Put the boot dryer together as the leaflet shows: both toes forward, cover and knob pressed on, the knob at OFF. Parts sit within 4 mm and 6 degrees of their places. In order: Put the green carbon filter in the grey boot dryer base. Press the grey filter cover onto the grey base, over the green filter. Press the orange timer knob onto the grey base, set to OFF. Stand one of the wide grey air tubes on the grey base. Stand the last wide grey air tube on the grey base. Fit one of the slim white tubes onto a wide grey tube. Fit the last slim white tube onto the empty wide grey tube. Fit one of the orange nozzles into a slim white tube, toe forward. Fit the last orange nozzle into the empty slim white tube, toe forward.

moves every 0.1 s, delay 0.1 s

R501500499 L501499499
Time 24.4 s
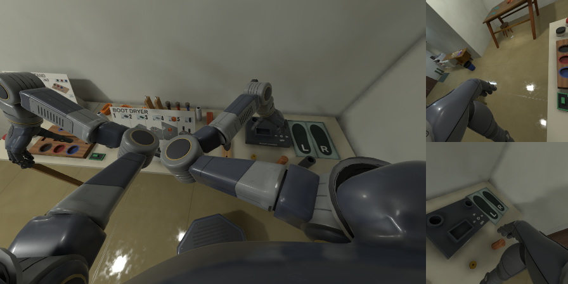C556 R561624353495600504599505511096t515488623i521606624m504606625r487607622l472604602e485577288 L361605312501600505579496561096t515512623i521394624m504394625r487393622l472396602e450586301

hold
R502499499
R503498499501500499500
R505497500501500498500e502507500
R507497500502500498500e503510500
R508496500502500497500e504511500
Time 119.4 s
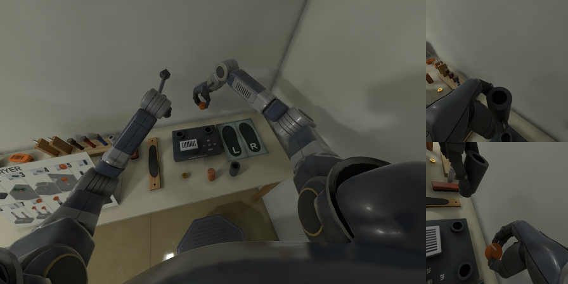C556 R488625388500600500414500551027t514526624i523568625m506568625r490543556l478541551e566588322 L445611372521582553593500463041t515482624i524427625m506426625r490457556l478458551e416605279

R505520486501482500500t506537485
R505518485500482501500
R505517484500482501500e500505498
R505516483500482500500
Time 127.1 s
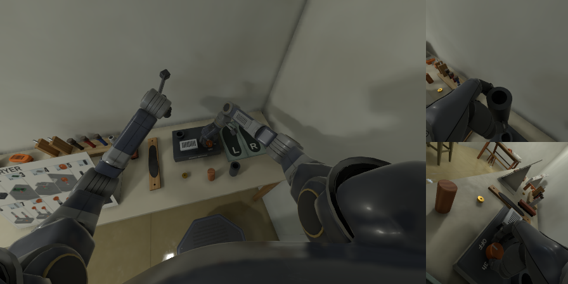C556 R496669361497600499407497464026t513526624i524567625m506568625r490543556l478541551e562605312 L445611372521582554593500463041t515482624i524427625m506426625r490457556l478458551e416605279

hold
Rt504524493i498490497m500488496
R500499498t500502500i500499500m500499500
Rt500499500i500501500m500501500
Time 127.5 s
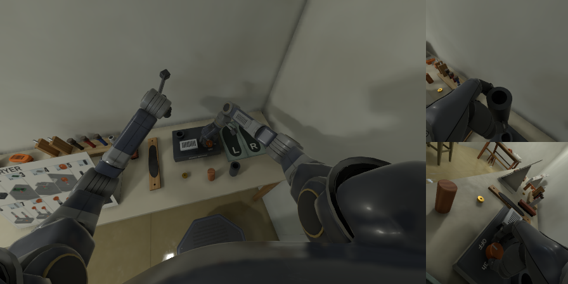C556 R496669361497600499407497463027t513525624i524567625m506567625r490543556l478541551e562605312 L445611372521582553593500463041t515482624i524427625m506426625r490457556l478458551e416605279

Rt500498499i500503500m500503500
Rt500498499i500504500m500504500
Rt501493499i500508500m500507500r500499502l500499501
Rt501489500i500510500m500511500r500498503
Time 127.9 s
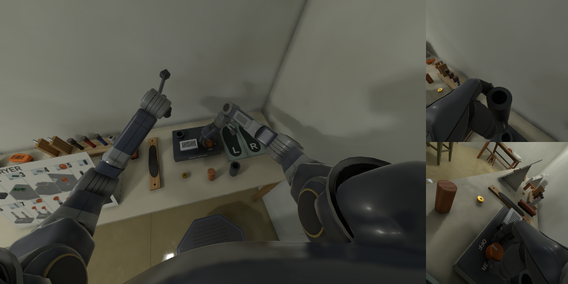C556 R496669361497600499407497464034t513522624i524571625m506571625r490543556l478541551e562605312 L445611372521582554593500463041t515482624i524427625m506426625r490457556l478458551e416605279

Rt502492500i499507500m500507500r500497505l501498505
Rt501497500r500499506l501499504
Rr500499505
R500495499r500500504l500500502
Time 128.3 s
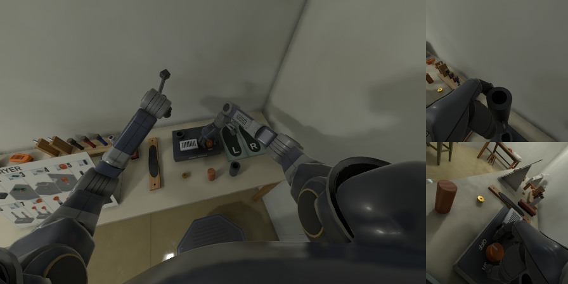C556 R496669361497600499407497464050t514513624i524579625m506579625r490540562l479539556e562605312 L445611372521582554593500463041t515482624i524427625m506426625r490457556l478458551e416605280

R500486499501500499500
R500477496500501498500r500500502l500500502
R501472488498502498500
R502473484495504498500l500500502
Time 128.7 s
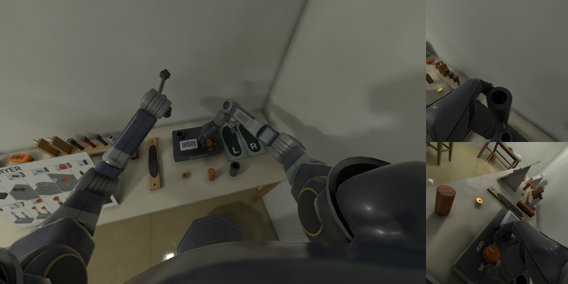C556 R496662360499600499406499465050t514514624i524579625m506579625r490540565l478539558e566605312 L445611372521582553593500463041t515482624i524427625m506426625r490457556l478458551e416605279

R502480484491507497500
R501487485487510496500l501500501 L501505499
R501491487486511496500 L503516501500499500500
R501492487486510497500e501497502 L505529503
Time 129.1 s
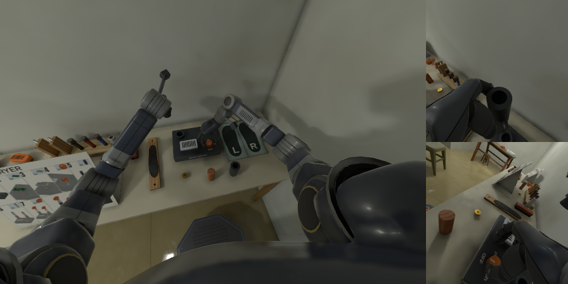C556 R497654353503599484403499476050t514514624i524579625m506579625r490540566l479539559e568605311 L446613372521582554593500463041t515482624i524427625m506426625r490457556l478458551e417607279

R501493487486510497500 L508540504500498500500
R502494488487510498500 L510547504499497500500e511511494
R502494487487510499500 L510550504499498500500e511509496
R502494486486510499500 L508547504500498500500e511508497
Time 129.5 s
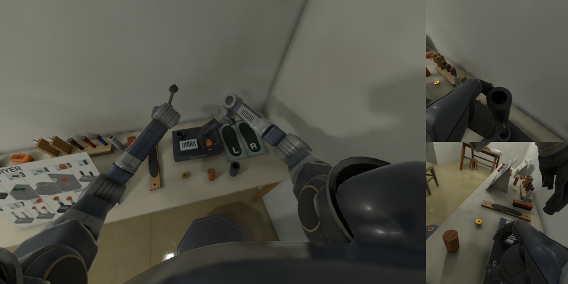C556 R498652347502593463400499492050t514514624i524579625m506579625r490540566l479540559e569605310 L449632374519582553594500466041t515482624i524427625m506426625r490457556l478458551e421612276

R502494485486510499500 L506541503500498500500
R503496486488509500500 L503532501
R502500488491506500500 L502522499
R501502491494504500500 L501513499
